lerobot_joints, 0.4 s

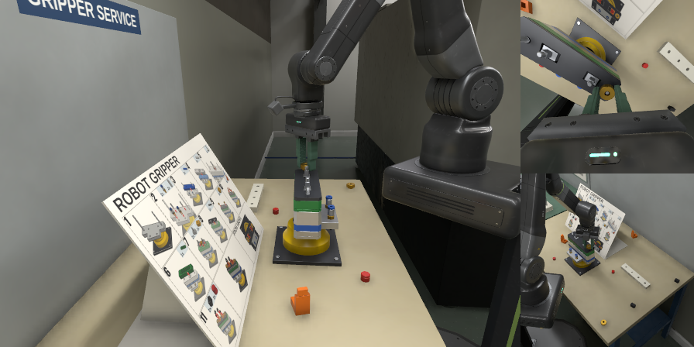R joints -67 33 111 0 36 160, 260 311 965, 0 0 -100, 100 -6 0, 26. Torso joints 543. Base. Camera -294 848 1201, 77 -55 -32, -59 -81 -3
{"j1.pos": -67.3, "j2.pos": 33.2, "j3.pos": 111.1, "j4.pos": 0.2, "j5.pos": 35.6, "j6.pos": 160.3, "grip.pos": 24, "t1.pos": 543.0, "forward.pos": 0.0, "left.pos": 0.0, "turn_left.pos": 0.0}

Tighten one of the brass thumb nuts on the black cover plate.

{"j1.pos": -67.3, "j2.pos": 33.1, "j3.pos": 111.1, "j4.pos": 0.1, "j5.pos": 35.7, "j6.pos": 161.6, "grip.pos": 38, "t1.pos": 543.0, "forward.pos": 0.0, "left.pos": 0.0, "turn_left.pos": 0.0}
